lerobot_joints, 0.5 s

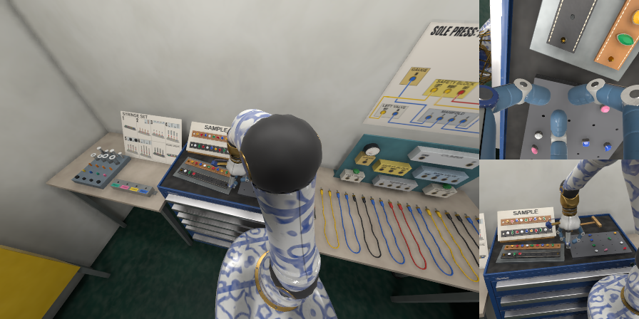R joints -50 14 -43 122 13 48 39, 415 77 1023, 1 1 -100, 77 -64 0, 21, tips 0 -19 133, 16 9 132, -16 9 132. Torso joints 581. Base. Camera 18 138 1605, 66 -11 -74, -17 -99 0
{"j1.pos": -50.3, "j2.pos": 13.8, "j3.pos": -42.7, "j4.pos": 121.9, "j5.pos": 13.1, "j6.pos": 47.9, "j7.pos": 39.3, "grip.pos": 15, "thumb_x.pos": 0.0, "thumb_y.pos": -18.6, "thumb_z.pos": 132.8, "index_x.pos": 16.5, "index_y.pos": 9.3, "index_z.pos": 132.5, "middle_x.pos": -16.0, "middle_y.pos": 8.9, "middle_z.pos": 132.0, "t1.pos": 581.4, "forward.pos": 0.0, "left.pos": 0.0, "turn_left.pos": 0.0}

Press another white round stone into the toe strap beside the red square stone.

{"j1.pos": -41.2, "j2.pos": 5.7, "j3.pos": -47.1, "j4.pos": 133.7, "j5.pos": 5.8, "j6.pos": 42.4, "j7.pos": 20.7, "grip.pos": 15, "thumb_x.pos": 0.0, "thumb_y.pos": -18.4, "thumb_z.pos": 132.3, "index_x.pos": 16.6, "index_y.pos": 9.3, "index_z.pos": 132.4, "middle_x.pos": -15.7, "middle_y.pos": 8.9, "middle_z.pos": 131.7, "t1.pos": 581.4, "forward.pos": 0.1, "left.pos": -0.2, "turn_left.pos": 0.0}
